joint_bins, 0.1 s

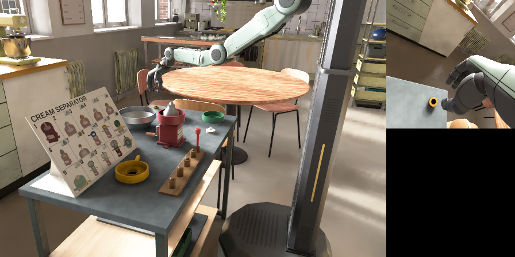R joints 23 47 43 2 -53 -3, 811 -291 120, 0 0 -100, 93 -36 0, 38, tips 19 28 148, 31 85 150, 8 85 149, -14 48 80. Torso joints 660. Base. Camera 64 1337 599, 27 -88 -38, -95 -30 3

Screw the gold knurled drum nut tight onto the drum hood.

128 128 129 128 127 128 83 128 128 128 128 128 128 128 128 128 128 128 128 120 128 128 128
